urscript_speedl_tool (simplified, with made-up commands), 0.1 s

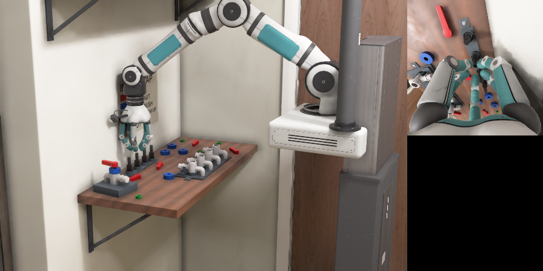R -233 577 2064, 0 100 0, 8 0 100, 23, tips 0 -20 147, 19 -6 147, 11 16 147, -11 16 147, -19 -6 147. Base. Camera 666, 0 25 97, 100 0 0

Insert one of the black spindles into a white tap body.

speedl(in_tool([0.005, -0.004, 0.043, 0.00, 0.00, 0.00]), a=5)
rq_move(217)
set_thumb([0.000, 0.000, 0.000])
set_index([0.000, 0.000, 0.000])
set_middle([0.000, 0.000, 0.000])
set_ring([0.000, 0.000, 0.000])
set_little([0.000, 0.000, 0.000])
set_base([0.000, 0.000, 0.00])
